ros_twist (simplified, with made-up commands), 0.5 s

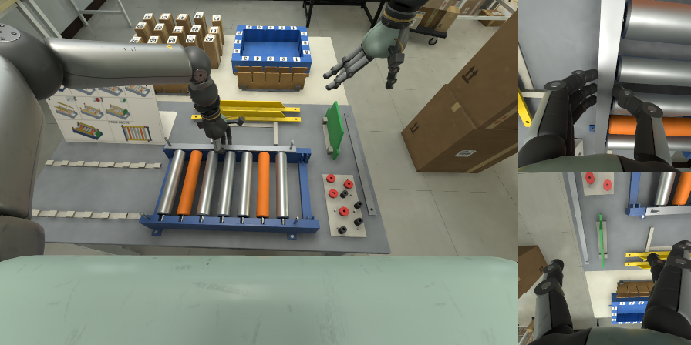R 607 -283 317, 1 0 -100, 0 100 0, 126, tips 0 -74 145, 23 98 133, 0 73 147, -23 98 133. L 572 133 84, -2 -6 -100, -100 3 1, 19, tips 0 19 145, 23 -17 147, 0 -17 147, -23 -17 146. Base. Head 0 60. Camera 123 0 676, 50 0 -87, 0 -100 0

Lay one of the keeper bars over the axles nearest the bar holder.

right_twist: {linear: {x: -0.012, y: -0.045, z: -0.075}, angular: {x: 0.00, y: 0.01, z: 1.05}}
right_gripper: {position: 0.096}
right_thumb: {thumb_x: 0.000, thumb_y: 0.029, thumb_z: 0.001}
right_index: {index_x: 0.000, index_y: 0.000, index_z: 0.000}
right_middle: {middle_x: 0.000, middle_y: -0.036, middle_z: 0.002}
right_ring: {ring_x: 0.000, ring_y: 0.000, ring_z: 0.000}
left_twist: {linear: {x: 0.001, y: 0.000, z: 0.001}, angular: {x: 0.00, y: 0.00, z: 0.00}}
left_gripper: {position: 0.024}
left_thumb: {thumb_x: 0.000, thumb_y: 0.025, thumb_z: 0.008}
left_index: {index_x: 0.000, index_y: -0.017, index_z: 0.004}
left_middle: {middle_x: 0.000, middle_y: -0.017, middle_z: 0.004}
left_ring: {ring_x: 0.000, ring_y: -0.012, ring_z: 0.003}
cmd_vel: {linear: {x: 0.000, y: 0.000}, angular: {z: 0.000}}
head: {pan: 0.00, tilt: 0.00}
